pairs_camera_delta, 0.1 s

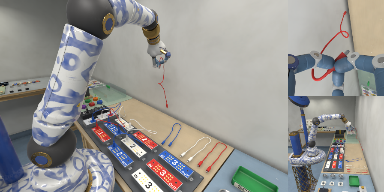R 87 -175 762, 27 53 80, -96 23 17, 5, tips 0 -11 133, 7 3 127, -9 10 133. Base. Camera 538, 1 -93 -37

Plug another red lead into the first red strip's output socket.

position x=+1 y=-35 z=-14 grip=-5 thumb thumb_x=+0 thumb_y=+5 thumb_z=-3 index index_x=+0 index_y=+0 index_z=+0 middle middle_x=+5 middle_y=-5 middle_z=-4 | base forward=+0 left=+0 turn_left=+0.0
